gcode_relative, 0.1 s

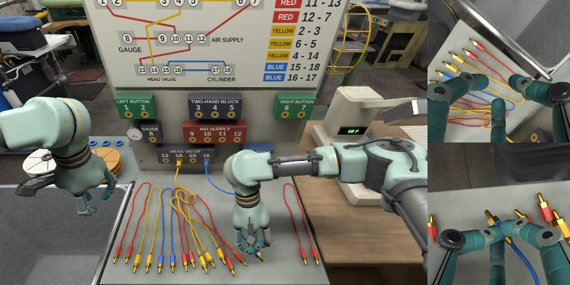R 355 -107 957, -34 -17 -93, 52 79 -34, 3, tips 0 -3 143, 11 4 145, -12 5 144. L 404 289 1099, 4 13 -99, 34 93 14, 27, tips 0 21 147, 19 -11 147, -19 -11 146. Base. Head 0 40. Camera 112 2 1531, 76 0 -65, 0 -100 0

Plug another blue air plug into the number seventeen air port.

T1 G91 G1 X11.8 Y-1.5 Z6.1 A2.7 B-3.0 C10.3 S0.0
T2 G91 G1 X0.0 Y0.0 Z0.0 A0.0 B0.0 C0.0 S27.6
